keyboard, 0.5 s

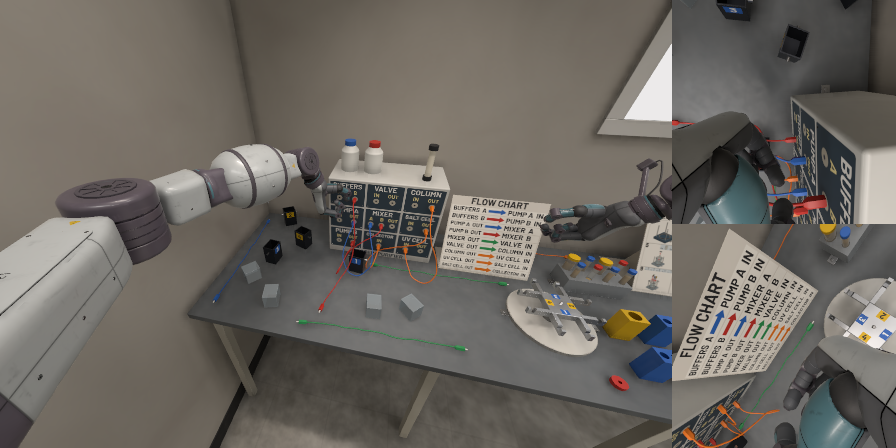R 572 395 558, -91 27 32, 35 91 23, 7, tips 24 39 133, 26 78 136, 8 55 93. L 43 458 773, 88 37 31, 37 -93 7, 6, tips 24 -39 133, 26 -78 135, 9 -54 93. Base. Camera 1537, 0 58 82, 100 0 0

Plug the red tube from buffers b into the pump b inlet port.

R> x1 L> a31 r10 s39 k10 q15 j3
